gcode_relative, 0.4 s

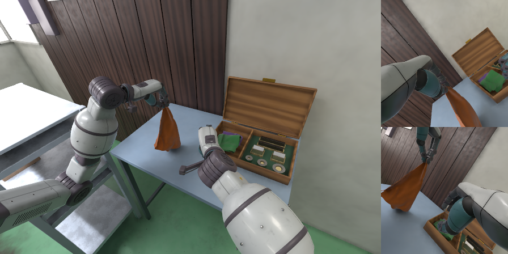R 759 -45 1042, 48 31 -82, 72 40 57, 44, tips 21 26 153, 30 90 154, 6 90 154. L 783 168 1169, 47 -1 -88, -87 15 -47, 0, tips 19 -54 152, 30 -66 155, 5 -57 153. Base. Camera 289 -304 1554, 65 45 -61, 52 -85 -8

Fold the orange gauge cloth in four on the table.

T1 G91 G1 X0.0 Y0.0 Z0.0 A0.0 B0.0 C0.0 S43.9
T2 G91 G1 X5.7 Y-10.4 Z40.9 A3.9 B2.6 C-7.9 S0.0
